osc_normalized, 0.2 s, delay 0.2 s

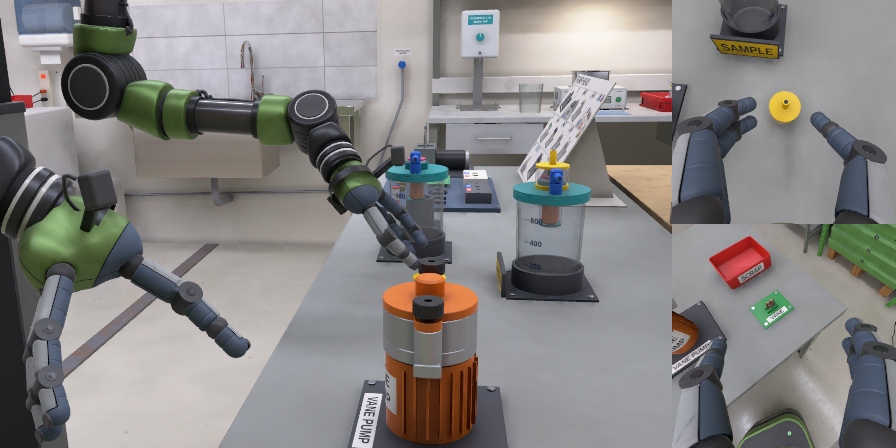R 495 -295 129, 69 -24 -68, -33 -94 0, 126, tips 0 -75 146, 12 74 147, -12 74 147. L 512 242 72, 62 17 -76, 26 -96 0, 60, tips 0 39 146, 12 -38 147, -12 -38 147. Base. Camera 810 -653 351, -41 88 -25, 91 41 -2

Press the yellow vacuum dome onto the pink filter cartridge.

[0.000, 0.000, 0.000, 0.000, 0.000, 0.000, -1.00, 0.000, 0.000, 0.000, 0.000, 0.000, 0.000, 0.000, 0.000, 0.000, 0.041, 0.009, -0.086, 0.000, 0.000, 0.000, 0.06, 0.000, -0.007, 0.000, 0.000, 0.010, 0.000, 0.000, 0.011, 0.000, 0.000, 0.000, 0.000]
